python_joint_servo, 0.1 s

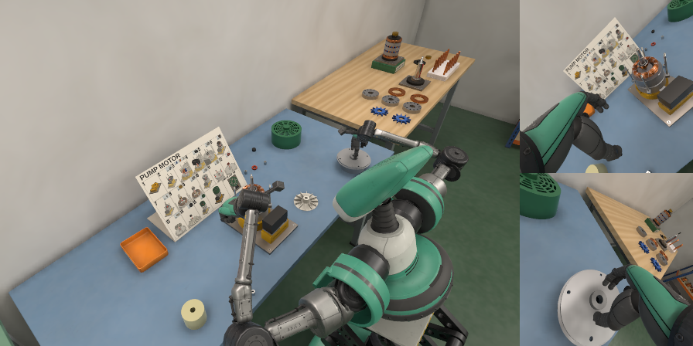R joints 113 101 -84 119 -121 89 -107, 456 -516 87, -1 0 -100, 55 -84 -1, 53, tips 15 13 125, 23 81 126, 6 81 125, -10 40 66, -22 40 59. L joints 128 73 -67 121 94 -94 40, 466 242 260, -1 -1 -100, -99 17 1, 75, tips 15 -2 124, 23 -92 125, 6 -91 125, -10 -41 66, -21 -39 59. Torso joints 111. Base. Camera -33 683 1056, 51 -55 -66, -75 -66 -3
right.servo_j([1.970, 1.759, -1.474, 2.083, -2.116, 1.562, -1.872])
right.gripper.move(0.053)
right.move_thumb(0.015, 0.013, 0.125)
right.move_index(0.023, 0.081, 0.126)
right.move_middle(0.006, 0.081, 0.125)
right.move_ring(-0.010, 0.040, 0.066)
right.move_little(-0.022, 0.040, 0.059)
left.servo_j([2.228, 1.280, -1.170, 2.120, 1.633, -1.636, 0.697])
left.gripper.move(0.075)
left.move_thumb(0.015, -0.002, 0.124)
left.move_index(0.023, -0.092, 0.125)
left.move_middle(0.006, -0.091, 0.125)
left.move_ring(-0.010, -0.041, 0.066)
left.move_little(-0.021, -0.039, 0.059)
torso.move(0.111)
base.move(0.000, 0.000, 0.000)

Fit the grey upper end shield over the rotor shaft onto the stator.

right.servo_j([1.959, 1.762, -1.483, 2.086, -2.124, 1.546, -1.862])
right.move_little(-0.021, 0.040, 0.059)
left.move_thumb(0.015, -0.001, 0.124)
left.move_middle(0.007, -0.092, 0.125)
